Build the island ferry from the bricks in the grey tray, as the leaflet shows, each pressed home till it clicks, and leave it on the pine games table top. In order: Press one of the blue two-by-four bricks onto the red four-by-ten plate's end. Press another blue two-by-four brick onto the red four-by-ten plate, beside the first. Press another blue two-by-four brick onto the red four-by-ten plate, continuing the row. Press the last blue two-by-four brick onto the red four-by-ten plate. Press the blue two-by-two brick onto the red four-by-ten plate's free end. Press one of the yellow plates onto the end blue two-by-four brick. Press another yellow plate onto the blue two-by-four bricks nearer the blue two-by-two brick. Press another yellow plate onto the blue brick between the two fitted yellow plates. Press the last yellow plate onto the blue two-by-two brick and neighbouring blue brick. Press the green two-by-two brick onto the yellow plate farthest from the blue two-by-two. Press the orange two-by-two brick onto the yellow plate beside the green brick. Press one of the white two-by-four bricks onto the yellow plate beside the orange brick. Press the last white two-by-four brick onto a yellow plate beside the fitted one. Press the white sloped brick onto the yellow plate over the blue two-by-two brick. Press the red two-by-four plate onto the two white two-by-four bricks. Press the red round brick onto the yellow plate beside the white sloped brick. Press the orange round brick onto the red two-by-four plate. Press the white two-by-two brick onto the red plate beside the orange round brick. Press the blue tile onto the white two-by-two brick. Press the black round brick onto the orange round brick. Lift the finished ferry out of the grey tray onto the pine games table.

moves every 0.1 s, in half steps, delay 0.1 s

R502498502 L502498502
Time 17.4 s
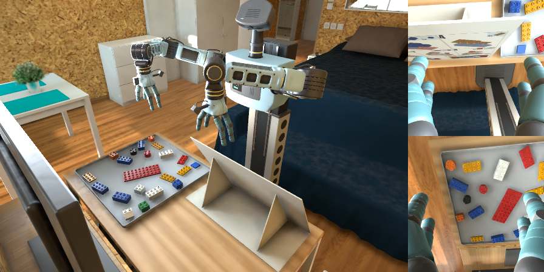C531 R437617522500600500564500423111t519434631i519566631m481566631r481434631e456575595 L509614445500600500436500577112t519566631i519434631m481434631r481566631e585572448

R502494502 L502494502
R502484502e500486496 L502484502e496486500
R502468502e500468496 L502468502e496468500
R502450502e500452496 L502450502e496452500
R502438502e502444494 L502436502e494444502
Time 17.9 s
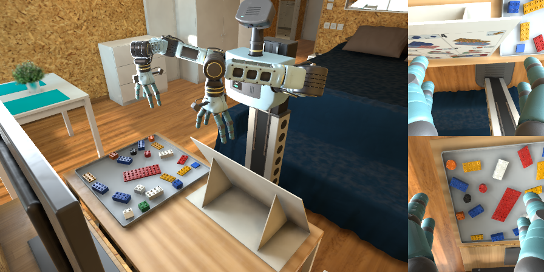C531 R437612522500600500564500423111t519434631i519566631m481566631r481434631e456570595 L509609445500600500436500577112t519566631i519434631m481434631r481566631e585567448

R502436502e502444494 L502434502e494444502
R502440502e502448494 L502440502e494446502
R502446502e500452496 L502448502e496450500
R502448502e500450496 L502450502e496450500
R502448502e500448496 L502448502e496450500
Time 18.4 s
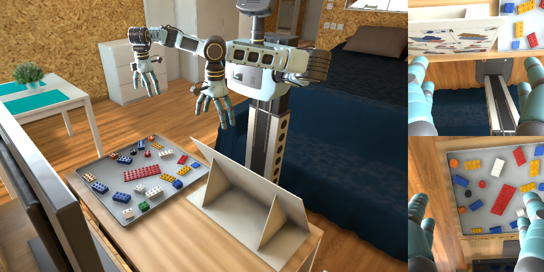C531 R437600522500600500564500423111t519434631i519566631m481566631r481434631e456558595 L509596445500600500436500577112t519566631i519434631m481434631r481566631e585555448

R502450502e500450496 L502450502e496450500
R502450502e500450496 L502450502e496450500
R502454502e500452496 L502454502e496452500
R502464502e498456498 L502464502e498456498
R502478502 L502478502
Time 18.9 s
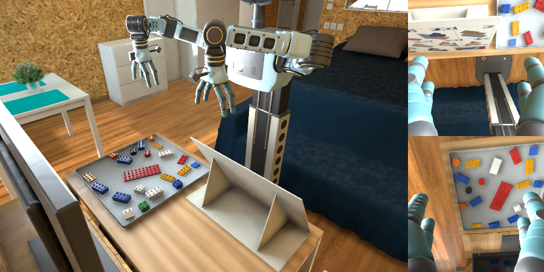C531 R437590522500600500564500423111t519434631i519566631m481566631r481434631e456548595 L509586445500600500436500577112t519566631i519434631m481434631r481566631e585545448

hold
hold
hold
B500500502
L502498502 B501499508
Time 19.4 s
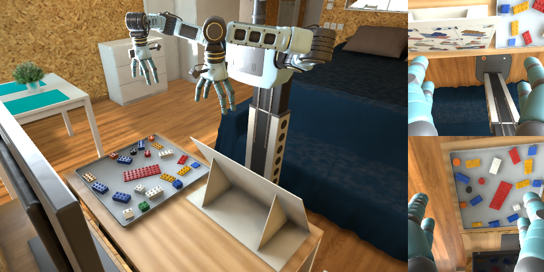C531 R438589521500600500564500424111t519434631i519566631m481566631r481434631e456546595 L510585444500600500436500576112t519566631i519434631m481434631r481566631e585543448

B501498517
B502496527
B503495536
B504494544
B504493551
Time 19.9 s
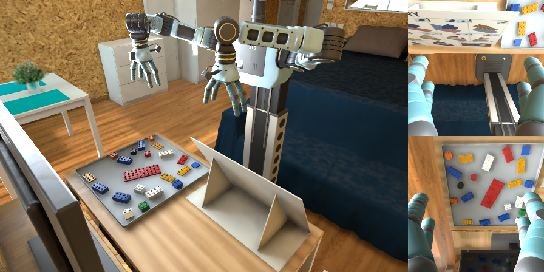C531 R442589506500600500573500432111t519434631i519566631m481566631r481434631e451546583 L523585438500600500427500568112t519566631i519434631m481434631r481566631e595543451

B505492559
B506492566
B507491571
B507490575
B507489579
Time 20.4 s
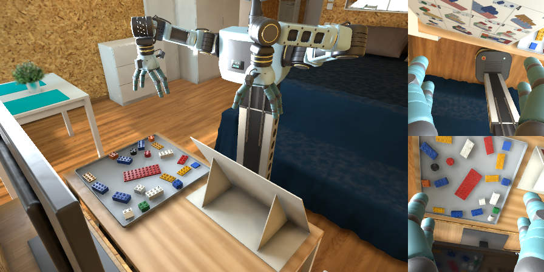C531 R454589479500600500587500450111t519434631i519566631m481566631r481434631e446546555 L548585431500600500413500550112t519566631i519434631m481434631r481566631e618543461

B507489582
B507489584
B507490585
B508490584
B508489582
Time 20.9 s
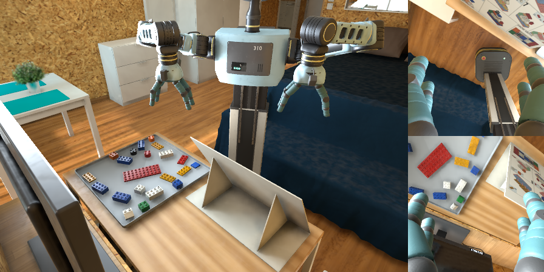C531 R479588449500600500598500479111t519434631i519566631m481566631r481434631e449546518 L584585432500600500402500521112t519566631i519434631m481434631r481566631e641543481

B507489580
B506490576
B506491571
B506492566
B505492560
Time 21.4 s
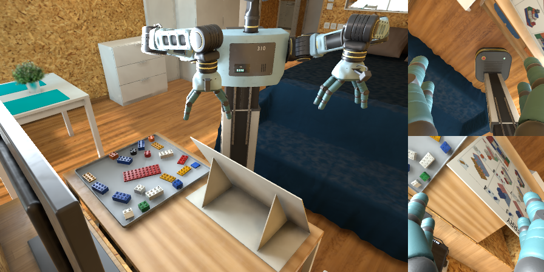C531 R512588428500600500600500508111t519434631i519566631m481566631r481434631e461546488 L616585443500600500400500492112t519566631i519434631m481434631r481566631e656543505

B504493553
B504494545
B503495536
B502496527
B502498518
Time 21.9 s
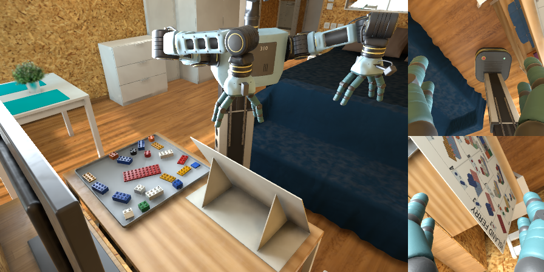C531 R528589422500600500598500522111t519434631i519566631m481566631r481434631e471546473 L629585450500600500402500478112t519566631i519434631m481434631r481566631e661543519

B501499509
hold
hold
hold
hold
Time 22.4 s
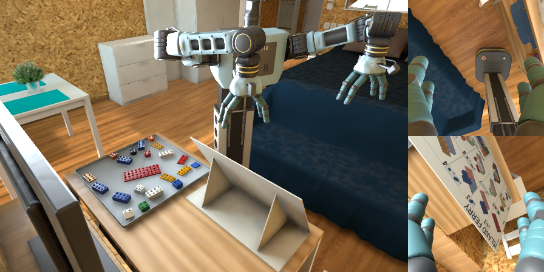C531 R530588422500600500597500523111t519434631i519566631m481566631r481434631e472546471 L631585452500600500403500477112t519566631i519434631m481434631r481566631e662543521

hold
hold
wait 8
R490504497500498500500t500502500i500498500m500498500r500502500
R477510487498496500500t500512500i500488500m500488500r500512500
R456524469496490498500
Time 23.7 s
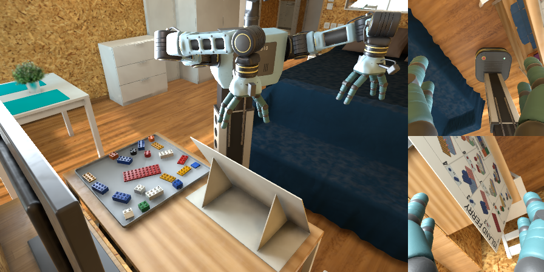C531 R529589421500600500597500524111t519436631i519564631m481564631r481436631e472546471 L631585451500600500403500477112t519566631i519434631m481434631r481566631e662543521

R435534452496484498500t500511500i500489500m500489500r500511500
R412548435494480498500t500511499i500490499m500490499r500510499
R393556422494476498500t500511497i500489499m500489499r500511499
R385560415492474498500t500511490i500489493m500489493r500511493
R383562413492474498500t500517482i500487486m500487486r500513486
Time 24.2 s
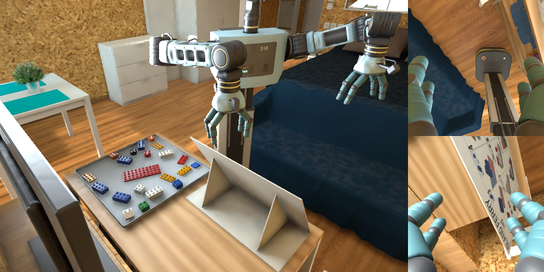C531 R513598408502600497593499536074t519456629i519546631m481546631r481454631e467553472 L631585451500600500403500477112t519566631i519434631m481434631r481566631e662543521

R381564415490474499500t500515485i500484483m500484483r500516483
R381564417490472497500t500511489i500487486m500487486r500513486
R378568427490470497500t500507494i500490490m500490490r500510490
R374570439490470497500t500502498i500493494m500493494r500507494
R370576462490468497500t500502498i500498497m500498497r500502497
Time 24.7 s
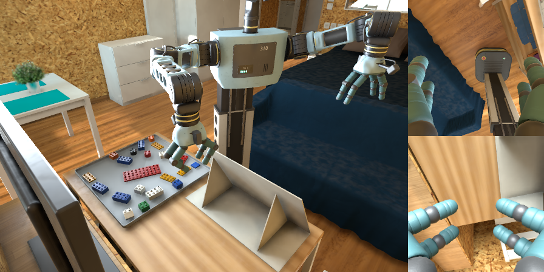C531 R487612390507600493583498555035t519475610i519527612m481527612r481473612e470562469 L631585451500600500403500477112t519566631i519434631m481434631r481566631e662543521

R367580486490466497500i500498498m500498498r500502498
R367582518490464497500i500498499m500498499r500502499
R371582548490464495500t500506497i500490495m500490495r500510495
R380580577490466495500t500503499i500497499m500497499r500503499
R390576599492468494500t500499501i500501501m500501501r500499501
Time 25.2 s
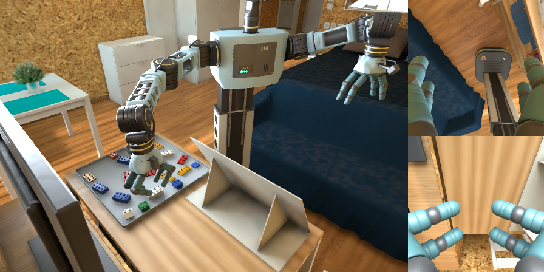C531 R459630390513599490566499575024t519479608i519520608m481520608r481480608e459571474 L631585451500600500403500477112t519566631i519434631m481434631r481566631e662543521

R400570614494470492500i500504502m500504502r500496502
R409566622496470492500
R413566625496470492500
R415566625498470492500
R421574617498474492500
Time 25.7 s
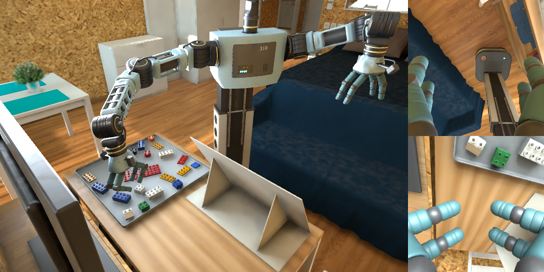C531 R438646414520597489547501588029t519477609i519523609m481523609r481477609e437574496 L631585451500600500403500477112t519566631i519434631m481434631r481566631e661543521

R430580602498476492500
R448582577500482494500
R463574554500488496500
R480558533
R489540521500496500500
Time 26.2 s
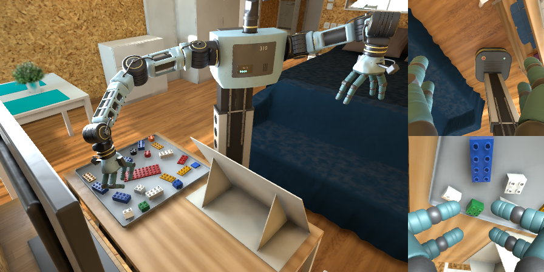C531 R425663432526596491533500594030t519477609i519523609m481523609r481477609e435577501 L631585451500600500403500477112t519566631i519434631m481434631r481566631e661543520

R497520510
R498508506
hold
hold
hold
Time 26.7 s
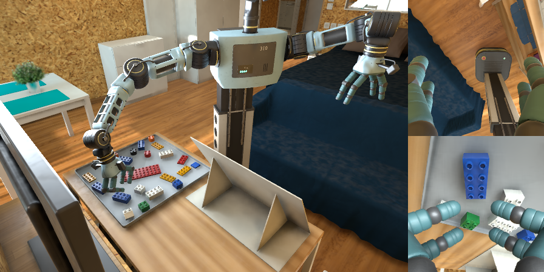C531 R424667433526596492532500595030t519477609i519523609m481523609r481477609e435578501 L631585451500600500403500477112t519566631i519434631m481434631r481566631e661543521

hold
hold
R504494504
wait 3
R502498502
hold
R502500502
R502510502
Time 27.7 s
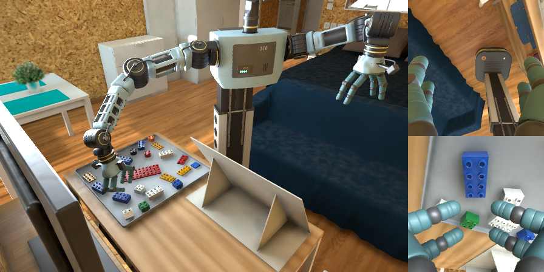C531 R424667433526596492532500595030t519477609i519523609m481523609r481477609e435577501 L631585451500600500403500477112t519566631i519434631m481434631r481566631e661543520

R502524502
R502542502
R502554502e524526469
R502550502
R502536502
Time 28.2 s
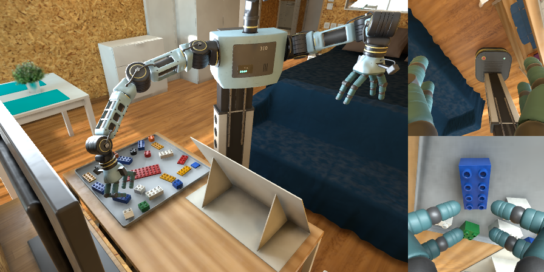C531 R424676433527596492532499595030t519477609i519523609m481523609r481477609e438582497 L631585451500600500403500477112t519566631i519434631m481434631r481566631e661543520

R500520502
R502508502498502502500
hold
hold
hold
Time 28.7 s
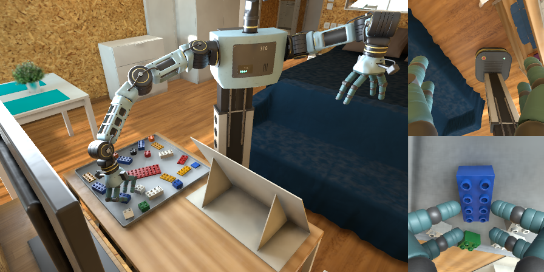C531 R424679433526596491533500594030t519477609i519523609m481523609r481477609e439583496 L631585451500600500403500477112t519566631i519434631m481434631r481566631e661543521

Rt500505500i500495500m500495500r500505500
hold
R500496504t500505500i500495500m500495500r500505500
Rt500500499i500501500m500495500r500505500
Ri500501500m500495500r500505500
Rt500499500m500495500r500505500
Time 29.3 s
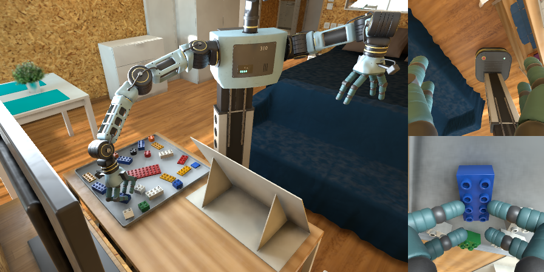C531 R424678433526596491533500594023t519481609i519520609m481516609r481484609e439583496 L631585451500600500403500477112t519566631i519434631m481434631r481566631e661543520

Rm500495500r500505500
R502498502m500495500r500505500
Rm500495500r500505500
Rm500495500r500505500
Rm500495500r500505500
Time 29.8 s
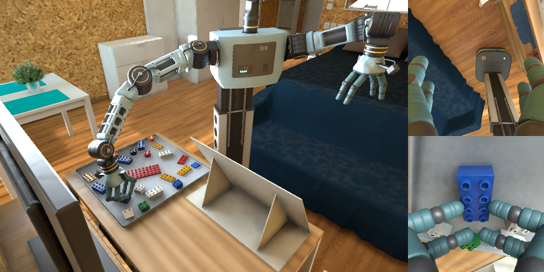C531 R424678433526596491533500594024t519480609i519520609m481509609r481491609e439583496 L631585451500600500403500477112t519566631i519434631m481434631r481566631e661543520

Rt500501500i500499500m500500499r500500499
Rt500503498i500495497m500497497r500503497
hold
R502496502t500503499i500495498
R500486502t500503499i500496498m500497498r500503498
R500470506500502500500i500495498m500496498r500504498
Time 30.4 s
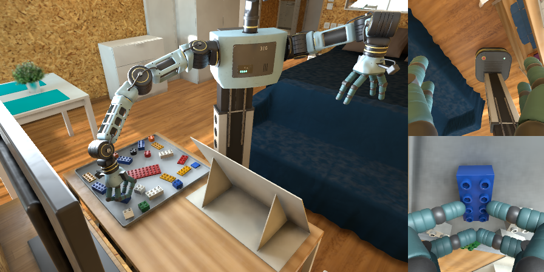C531 R424677433526596491533500594020t519482609i519518608m481506608r481494608e439583496 L631585451500600500403500477112t519566631i519434631m481434631r481566631e661543520

R497446520500514500500t500504498i500494497
R496432540500530500500
R490444569500556500500i500493497m500495497r500505497
R485466593500576498500t500505497i500492496m500494496r500506496
R482486605500586498500t500506497i500491495m500493495r500507495
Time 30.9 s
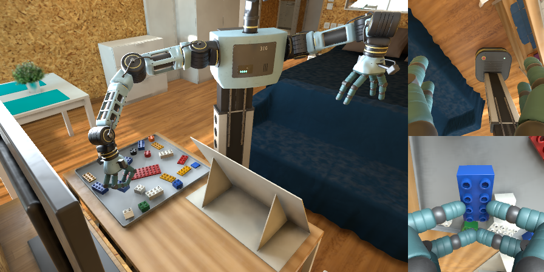C531 R422668445520596483563501577020t519482608i519518609m481506608r481494608e430572512 L631585452500600500403500477112t519566631i519434631m481434631r481566631e661543521

R480494607500586498500i500490494
R483502593500576498500t500507496m500492494r500508494
R486508577500562498500i500489493
R491512555500544498500t500508495i500488492m500491493r500509493
R492510537500528500500i500487492
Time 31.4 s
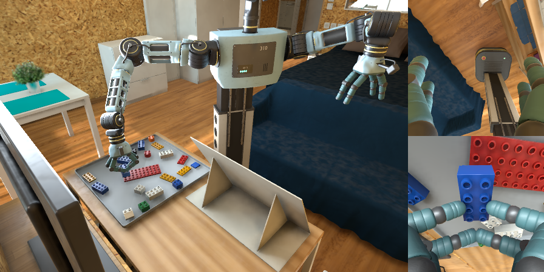C531 R418669461511596475591500540020t519482609i519518609m481505608r481495608e427563529 L631585451500600500403500477112t519566631i519434631m481434631r481566631e661543520

R495506520500514500500i500487491m500490492r500510492
Rt500506497i500490494m500493495r500507495
R502500504t500504498i500493496m500496498r500504498
hold
Rm500496497r500504497
R502500502
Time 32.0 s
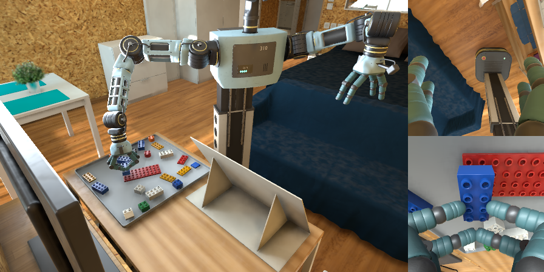C531 R418670463509596474594500535020t519482609i519518609m481506608r481494609e427562529 L631585451500600500403500477112t519566631i519434631m481434631r481566631e661543520

R500510502
R500520504
R500526504
R500526504
hold
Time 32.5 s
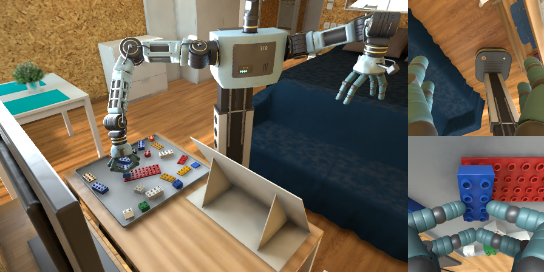C531 R417674464509596474594500535020t519482609i519518609m481506608r481494608e427564527 L631585451500600500403500477112t519566631i519434631m481434631r481566631e661543520

hold
R502500502
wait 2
R500500502
R500502502
R502504502
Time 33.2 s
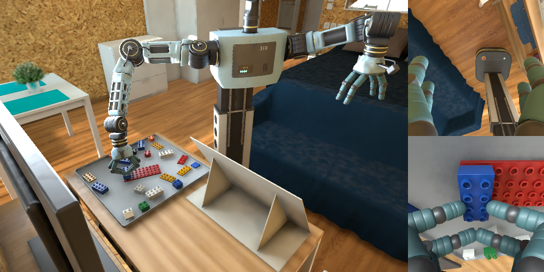C531 R417675464509596474594500535020t519482609i519518609m481506608r481494608e427565526 L631585451500600500403500477112t519566631i519434631m481434631r481566631e661543520

R502506502
R502512502
R502518502i500492495m500495496r500505496
R502524500t500505497i500491495m500494495r500506495
R502528500t500506497i500490495m500493494r500507494
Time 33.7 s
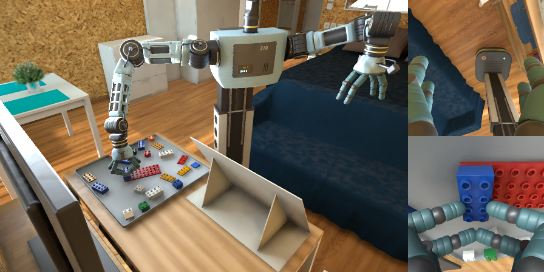C531 R418676463509596474594501535020t519482608i519518607m481506608r481494608e427566525 L631585452500600500403500477112t519566631i519434631m481434631r481566631e661543520

R502528500t500508497m500492493r500508493
Rt500509497i500488495m500491493r500509493
Rt500509496i500487494m500490492r500510492
hold
hold
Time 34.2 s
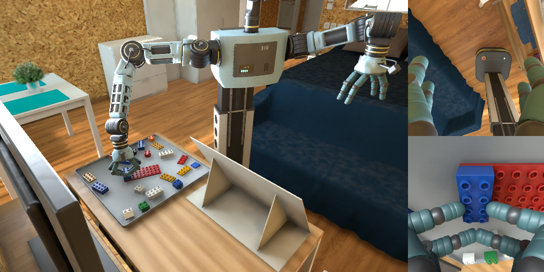C531 R418677463508597475594501534020t519482607i519518607m481505608r481495608e427566523 L632585452500600500403500477112t519566631i519434631m481434631r481566631e661543520

R500510502t500505498i500493497m500495496r500505496
R500500504t500500501i500500501m500501500r500499500
R500496504t500498500i500502500m500502500r500498500
R500494504t500496501i500504501m500504500r500496500
R502490504t500491504i500508504m500515500r500485500
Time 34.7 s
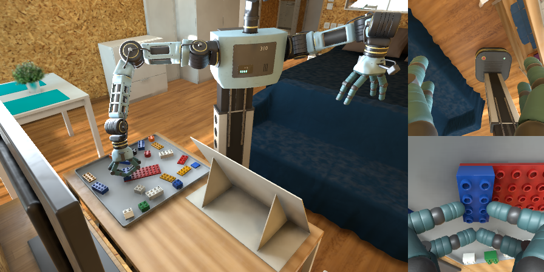C531 R417677463509596475594500535025t519479608i519520607m481509608r481491608e427565525 L630585451500600500403500477112t519566631i519434631m481434631r481566631e661543520

R504486502t500481515i500521517m500527509r500473509e499498512
R504476502t500487510i500516512m500524510
R500464500500502500500t500494504i500508505r500484507
R487442491500514500500
R469428480500530500500t500500499
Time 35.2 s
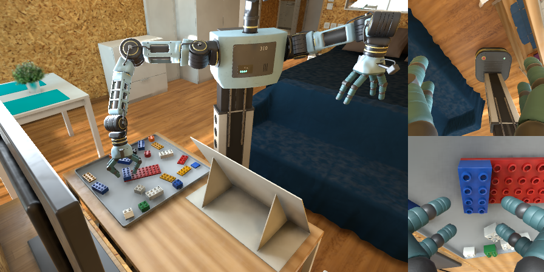C531 R417671463509596474595500533054t519465618i519535619m481534618r481466617e427563529 L631585451500600500403500477112t519566631i519434631m481434631r481566631e661543520

R444438461500554500500i500500499m500501500
R423462446500576500500
R410484435498588500500
R410496435498590500500
R419504443498582500500
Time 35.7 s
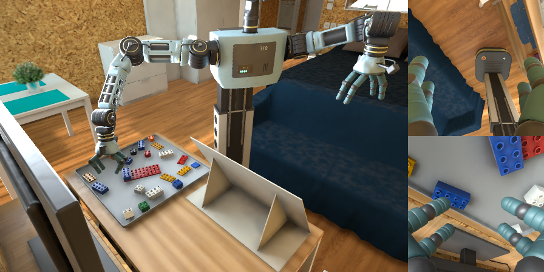C531 R401663452495596473598500481054t519465618i519535618m481535618r481465617e428564523 L631585451500600500403500477112t519566631i519434631m481434631r481566631e661543520

R433508456498570502500
R452512471498550502500
R469510482500532504500
R485506491500516502500
hold
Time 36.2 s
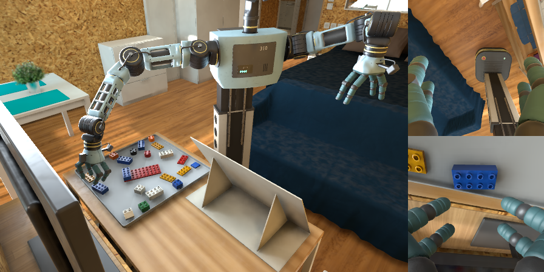C531 R390665445486596477585500447054t519465618i519535618m481535618r481465617e429570514 L631585451500600500403500477112t519566631i519434631m481434631r481566631e661543520

hold
hold
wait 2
R498500502
hold
hold
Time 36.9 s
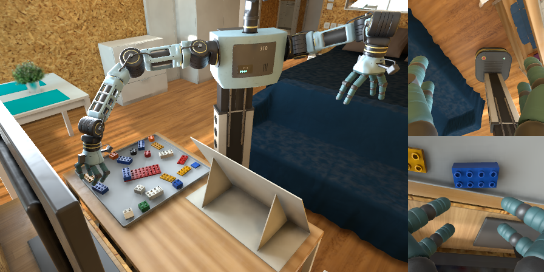C531 R390666444486596477584500446054t519465618i519535618m481535618r481465617e429571513 L631585451500600500403500477112t519566631i519434631m481434631r481566631e661543520

hold
R502510504
R504524504
R504542504
R504550504498500502500
R502546504
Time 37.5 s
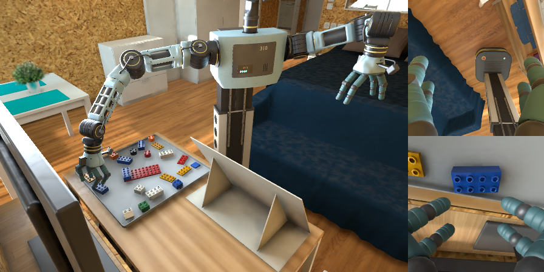C531 R390671445486596477584500447054t519465618i519535618m481535618r481465617e430574511 L631585451500600500403500477112t519566631i519434631m481434631r481566631e661543520

R502536504
hold
hold
hold
R500502502
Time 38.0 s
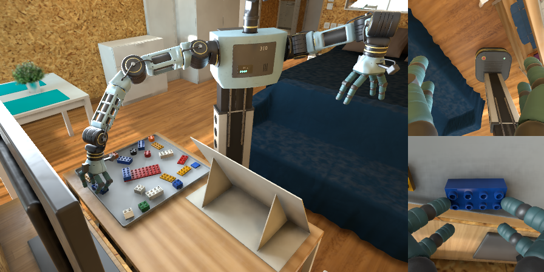C531 R390676445485596476584500446054t519465618i519535618m481535618r481465617e431576509 L631585451500600500403500477112t519566631i519434631m481434631r481566631e661543520

hold
hold
Rm500493494r500507494
Rm500489491r500511492
Rm500490492r500510493
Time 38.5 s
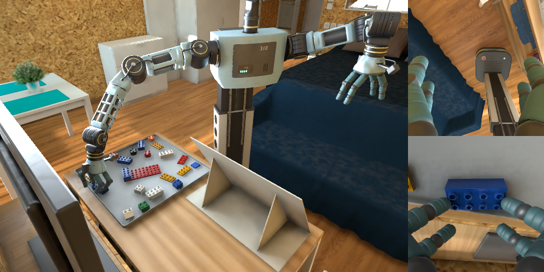C531 R390677445485596476584500446054t519465618i519535618m481529613r481471613e432577509 L631585451500600500403500477112t519566631i519434631m481434631r481566631e661543520

Rt500505499i500493498m500498501r500503501
Rm500501504
Rt500508496i500490495m500498501r500502500
Rt500507496i500490496m500496498r500503498
Rt500506497i500491496m500495497r500504497
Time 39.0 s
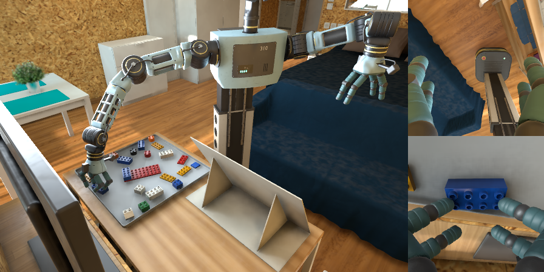C531 R390677445485596477584500446047t519469615i519532615m481524612r481476612e432577509 L631585451500600500403500477112t519566631i519434631m481434631r481566631e661543520

R502498502r500503498
R502486502i500490497m500497499r500503499
R504470504500496500500t500508497i500489496m500497499r500503499
R512448507500480500500i500488496r500503499
R523436515500458500500t500512493i500484491m500495496r500505496
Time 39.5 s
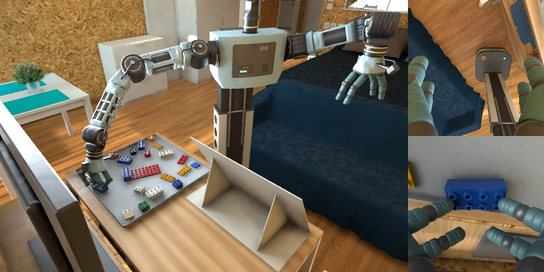C531 R391673445486596476586500449046t519469615i519532615m481520610r481480610e430574511 L630585451500600500403500477112t519566631i519434631m481434631r481566631e661543520

R537442522500434500500
R548460527500418500500t500513492i500482489m500496496r500504496e487468545
R554480531500408498500e490480539
R556492533500404498500t500513492i500480488m500498499r500502499e494490532
R556496535500404498500
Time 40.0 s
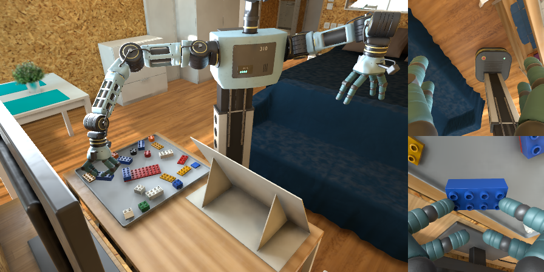C531 R400665450501596472600501505046t519470614i519532616m481515606r481485605e428567521 L631585451500600500403500477112t519566631i519434631m481434631r481566631e661543520

R556498537500404498500t500514492i500478487m500498499r500502500
R554498537500404498500
R554498539500404500500
R552498541500404500500
R552498541500404498500
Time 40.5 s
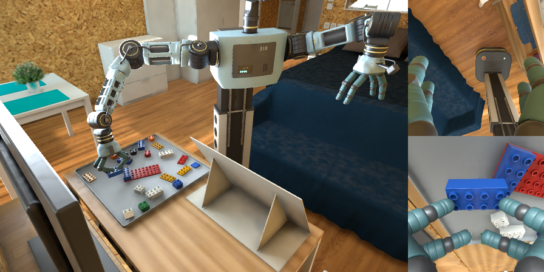C531 R412665458518596480572501570046t519470614i519532616m481513605r481487605e427565525 L631585451500600500403500477112t519566631i519434631m481434631r481566631e661543520

R549498543500404498500
R549498543500404498500i500477486
R547500545502404500500e498504506
R545502545502406500500
R540506542500412500500
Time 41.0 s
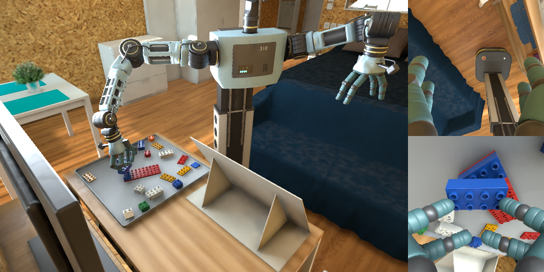C531 R423665468527596497508501600046t519470614i519532616m481513605r481487605e427565526 L631585451500600500403500477112t519566631i519434631m481434631r481566631e661543520

R534510538500422500500
R526510529500442500500
R517508519502462500500
R511506511502480500500
Rt500511494i500482489m500503502r500496502
